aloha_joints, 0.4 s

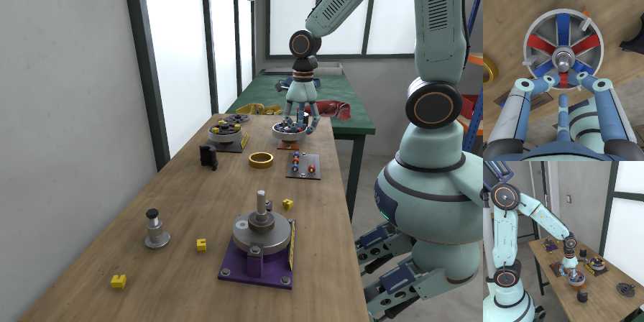R joints 26 -4 132 7 41 133, 273 -139 61, 1 -1 -100, -96 -28 -1, 27, tips 0 -15 146, 14 8 146, -30 17 147. Torso joints 181. Base. Camera 432 759 388, 3 -90 -44, -100 -2 -3
[0.456, -0.063, 2.304, 0.120, 0.719, 2.319, 0.19, 0.000, -0.015, 0.146, 0.014, 0.008, 0.146, -0.030, 0.017, 0.147, 0.181, 0.000, 0.000, 0.000]

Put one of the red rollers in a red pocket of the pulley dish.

[0.456, -0.064, 2.305, 0.120, 0.717, 2.318, 0.20, 0.000, -0.019, 0.145, 0.017, 0.010, 0.146, -0.030, 0.018, 0.147, 0.181, 0.000, 0.000, 0.001]
